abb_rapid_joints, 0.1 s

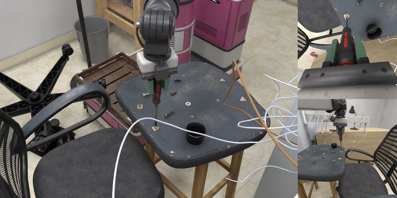R joints -41 97 154 154 0 -97 157, 571 559 836, 0 0 -100, -90 43 0, 30. Camera 1015 1031 1399, -48 -55 -69, -75 67 -1
MoveAbsJ [-41.5,96.8,154.4,154.4,0.0,-96.8,156.9], vmax, fine, tool0;
g_MoveTo 30.1;

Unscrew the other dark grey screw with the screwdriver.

MoveAbsJ [-41.5,96.8,154.8,154.8,-0.1,-96.9,170.9], vmax, fine, tool0;
g_MoveTo 0.0;
